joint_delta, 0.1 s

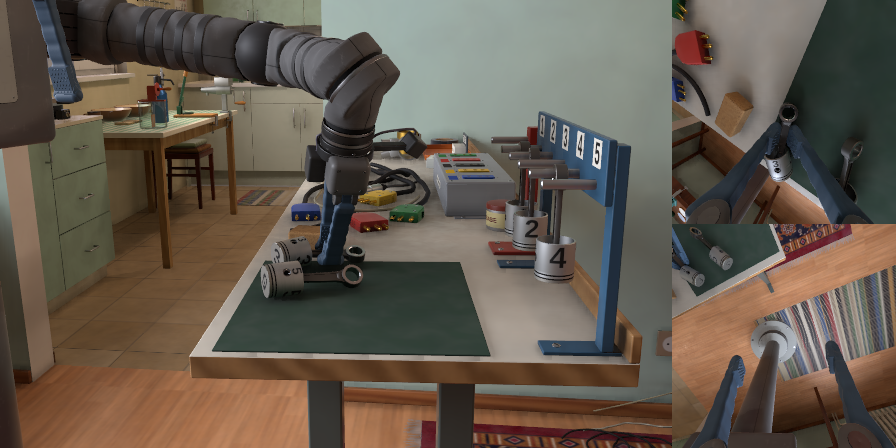R joints 109 37 -84 118 -110 121 -149, 400 -115 1125, 0 0 -100, 19 -98 0, 124. L joints 81 18 -87 61 138 -140 -44, 585 187 906, -30 24 -92, 58 -72 -38, 11. Camera 1047 -579 1165, -49 84 -24, 86 50 -2

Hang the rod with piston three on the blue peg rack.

L500500500500500500500489
